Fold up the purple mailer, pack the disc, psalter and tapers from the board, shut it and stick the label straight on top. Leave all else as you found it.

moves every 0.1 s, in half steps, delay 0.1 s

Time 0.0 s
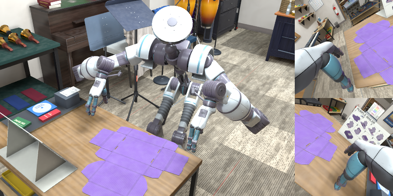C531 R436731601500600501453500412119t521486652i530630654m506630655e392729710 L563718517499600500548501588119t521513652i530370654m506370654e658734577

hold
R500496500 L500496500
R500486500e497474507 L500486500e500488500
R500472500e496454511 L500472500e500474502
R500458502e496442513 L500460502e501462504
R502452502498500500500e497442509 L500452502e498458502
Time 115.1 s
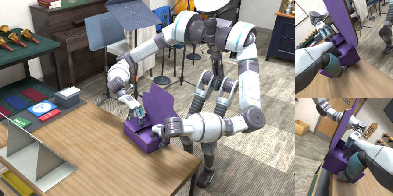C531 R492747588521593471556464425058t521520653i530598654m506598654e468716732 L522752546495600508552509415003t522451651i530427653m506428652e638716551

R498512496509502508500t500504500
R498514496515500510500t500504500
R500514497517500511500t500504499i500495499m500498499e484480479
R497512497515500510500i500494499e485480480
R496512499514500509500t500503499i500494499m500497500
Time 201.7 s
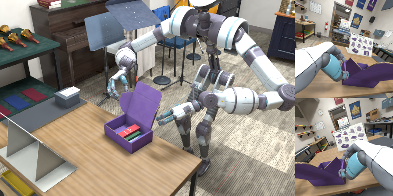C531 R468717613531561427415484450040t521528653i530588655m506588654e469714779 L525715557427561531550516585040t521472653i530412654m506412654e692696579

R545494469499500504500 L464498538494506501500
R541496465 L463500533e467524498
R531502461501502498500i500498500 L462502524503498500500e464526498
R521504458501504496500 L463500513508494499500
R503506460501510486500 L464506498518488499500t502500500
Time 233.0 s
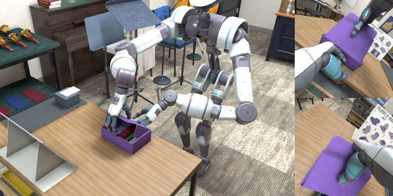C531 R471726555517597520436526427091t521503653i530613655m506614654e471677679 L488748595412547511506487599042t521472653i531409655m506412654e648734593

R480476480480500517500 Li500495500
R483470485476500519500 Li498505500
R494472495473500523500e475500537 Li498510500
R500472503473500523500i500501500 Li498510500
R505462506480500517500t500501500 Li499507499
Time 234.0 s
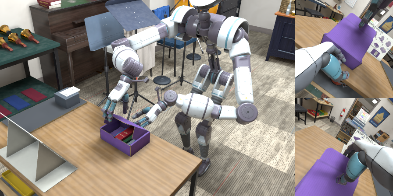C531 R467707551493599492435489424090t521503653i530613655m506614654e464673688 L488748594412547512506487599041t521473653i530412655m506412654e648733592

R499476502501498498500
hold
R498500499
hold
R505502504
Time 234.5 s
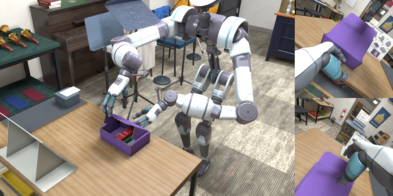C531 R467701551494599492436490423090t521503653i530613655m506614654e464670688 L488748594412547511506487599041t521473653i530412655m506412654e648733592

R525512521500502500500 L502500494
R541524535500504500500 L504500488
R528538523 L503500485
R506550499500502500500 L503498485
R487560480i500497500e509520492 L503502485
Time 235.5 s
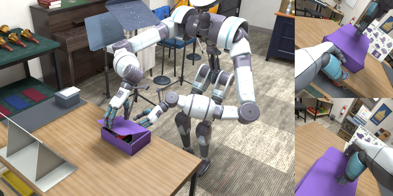C531 R468720550495600494434492425093t521503653i530619654m506613654e466679687 L490748590412547511506487599038t521473653i529416654m506413654e650731591

R488560486510500490500i500488501 Lm500498500
R491554486514500488500i500500501 Li501496501
R490536487519500484500i500504500 Lm500500501
R491520488521500481500i500505500 Li500498500m500501500
R493512492524500478500 Lm500501500
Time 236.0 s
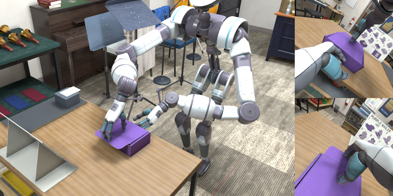C531 R465735547505600506434507425088t521503653i530610655m506613654e473682679 L489748590412547511506487599042t521473653i530410655m506411655e650731591

R498516496527500477500 Li500499500
R502518501528500476500
R506516505527500477500m500498501 Li499500500
R507510508521500481500 Li499501500
R507502508517500487500m500495501
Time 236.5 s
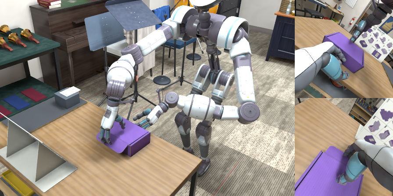C531 R465737547526592529439539431091t521503653i530613655m505617654e485675663 L489748590412547511506487599041t521473653i530410655m506412655e650731591

Rm500494501
R505500504504500498500m500493501
Rm500493500 Li501499500
R500504503m501492500
R500506503502500497500
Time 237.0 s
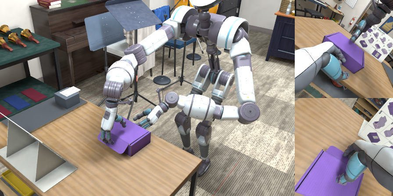C531 R466737548529590534441544432091t521503653i530613655m505616655e487674661 L490748590412547511506487599040t521473653i529412654m506412655e651731591

R503510500506502495500 Li501498501
R506514499510502493500m500494500
R508514503512502491500m500494500 Li501497501
R510512507510500490500m500495500
R510508510509500492500 Li501496500
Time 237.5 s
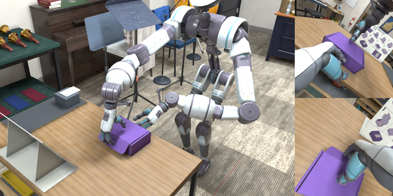C531 R467738548533587537442550435089t521503653i530613655m506612654e492672656 L490748590412547511506487599040t521473653i530413655m506412655e650731591

R512506511508500493500m501496501
R513508512 Lm500499500
R512508511506502495500m501493501 Li501494501
R498502499500500500500m501491501 L498500499500500500500i501493501
Li501492501m500498500
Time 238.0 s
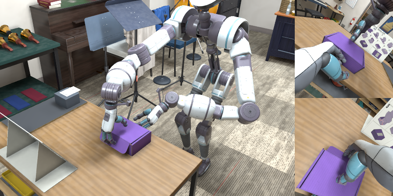C531 R468737550535585540444553437092t521503653i530614655m506617654e493671655 L490748590412547511506487599038t521473653i530415654m506413654e651732591

Rm501491501 L498500499
Rm500492500
Li500493500
R503502502 L498500496m500501500
hold
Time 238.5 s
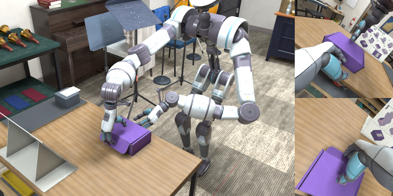C531 R468737549534585540444552436090t521503653i530613655m506613655e493671655 L490749591412547511505487599040t521473653i530413654m506411654e651732592

R500498497497500500500 Li500493501
R494494491490500507500
R493492490482500514500 Li500493501
R497494498479500519500m500497500
R501492506475500521500m500500499
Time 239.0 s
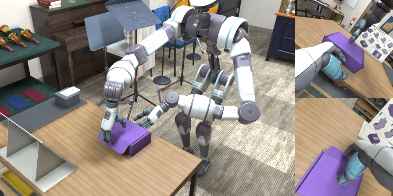C531 R467736547527591532441542431087t521503653i530613655m506607655e489673659 L490748590412547511505487599042t521473653i530409655m506412654e651732592

R506488509472502524500m500502500 Li500497500
R509472512471502523500m500504500e441518573 Li500499500
R512454514472500521500m500504500
R514434518475498521500m500504500 Li500501500
R521428523478500516500m500503500 Li500501500
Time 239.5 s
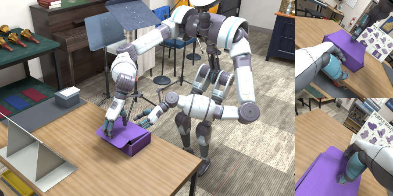C531 R468729549507599508435511425088t521503653i530613655m506611654e473679678 L490748590412547511506487599042t521473653i530408655m506412654e651732591

R522424524483500513500 Li500503500
R521428523488500509500e474478528 Li500503500
R510440510492500507500e483474513
R493456492
R481476479499500502500 Li500501500
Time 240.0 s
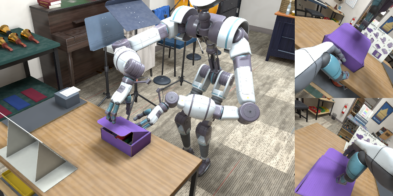C531 R471711552496600496435494424090t521503653i530613655m506613654e465676687 L490748590412547511506487599041t521473653i530411655m506412654e651732591

R475492469
R479502477
R491502488
R498500499
hold
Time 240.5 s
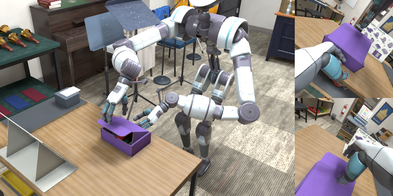C531 R467709547496600496435494424090t521503653i530613655m506613654e467674683 L490749590412547511506487599040t521473653i530412655m506412654e651732591

hold
hold
R493516490501500498500 L502500497
R486532482 L504500495
R482542477501502498500 L505500494
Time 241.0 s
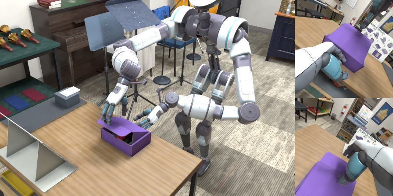C531 R465713546497600496435495424090t521503653i530613655m506613654e469675682 L490748590412547511506487599040t521473653i530412655m506412654e651732591

R483538480 L505500494
R494528491500502500500e508504493 L504498495
R503518502
R509510512500500500500
R509512514501500498500
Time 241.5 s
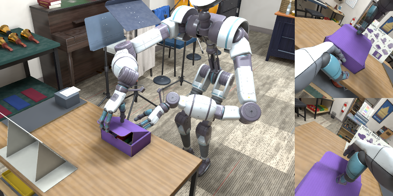C531 R464719544497600497434495425090t521503653i530613655m506613654e470676680 L491748589412547511506487599040t521473653i530412655m506412654e652731591

R507510510504500498500
R508510506506500495500
R506510505508500493500
R506510505506500495500
R505504504504500495500
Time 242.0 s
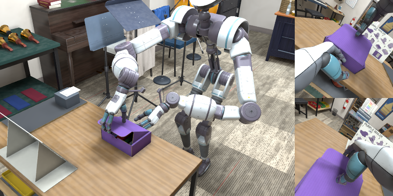C531 R466722546501600501434501425091t521503653i530614655m506615654e470678681 L491748589412547511506487599040t521473653i530413655m506412654e652731591

hold
Ri500498500m500497500 Li500498500
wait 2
R498496499498500503500i500497500m500496501
R496490495494498505500 Li501497500
R495486494492498507500
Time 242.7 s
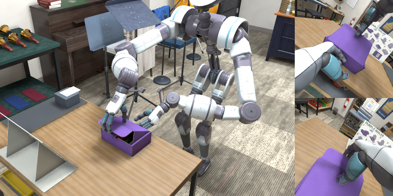C531 R466722546501600501434502425090t521503653i530614655m506614654e471678680 L491748589412547511505487599040t521473653i530413654m506412654e652731591

R493486492494500505500i500499500m500498500
Ri500501500m500500499 Li500498500
R498498496499500502500m500502499
hold
Ri500501500 Li500498501
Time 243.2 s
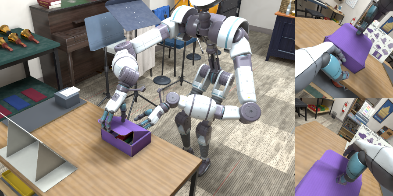C531 R465719545497600497434496425089t521503653i530612655m506612654e470678681 L491748589412547511505487599041t521473653i530412654m506412654e652731591

R502500501
R504498505
R507498508
R508500509 Li500499500
R507502508
